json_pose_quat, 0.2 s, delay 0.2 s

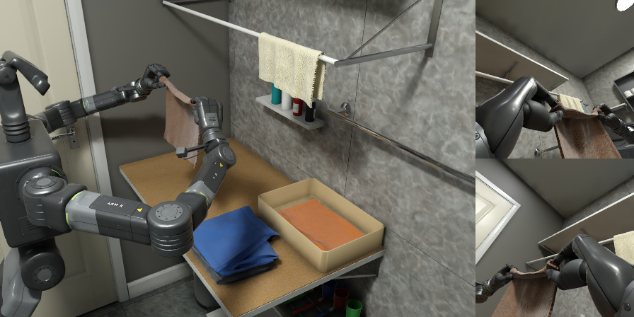R 484 -73 1314, 14 99 -7, 14 5 99, 0, tips 17 39 124, 17 53 124, 7 45 63, -10 42 56, -22 42 51. L 484 176 1313, 16 -98 -10, -18 7 -98, 0, tips 17 -39 124, 17 -53 125, 7 -45 63, -10 -43 56, -22 -42 51. Base. Camera -52 -1256 1806, 44 77 -46, 86 -50 -1
{"right": {"position": [0.484, -0.073, 1.314], "rotation": [0.001, 0.098, 0.726, 0.681], "gripper": 0.000, "thumb": [0.017, 0.039, 0.124], "index": [0.017, 0.053, 0.124], "middle": [0.007, 0.045, 0.063], "ring": [-0.010, 0.042, 0.056], "little": [-0.022, 0.042, 0.051]}, "left": {"position": [0.484, 0.176, 1.313], "rotation": [0.000, 0.122, -0.730, 0.672], "gripper": 0.000, "thumb": [0.017, -0.039, 0.124], "index": [0.017, -0.053, 0.125], "middle": [0.007, -0.045, 0.063], "ring": [-0.010, -0.043, 0.056], "little": [-0.022, -0.042, 0.051]}, "base": [0.000, 0.000, 0.000]}

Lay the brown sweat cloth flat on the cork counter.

{"right": {"position": [0.489, -0.076, 1.296], "rotation": [0.102, 0.023, 0.749, 0.654], "thumb": [0.020, 0.071, 0.108], "index": [0.022, 0.025, 0.108], "middle": [0.007, 0.044, 0.063], "ring": [-0.010, 0.043, 0.056], "little": [-0.021, 0.042, 0.051]}, "left": {"position": [0.490, 0.174, 1.296], "rotation": [-0.100, 0.056, -0.754, 0.647], "thumb": [0.019, -0.070, 0.108], "index": [0.023, -0.024, 0.108], "middle": [0.007, -0.044, 0.063], "ring": [-0.011, -0.042, 0.056], "little": [-0.021, -0.041, 0.052]}}
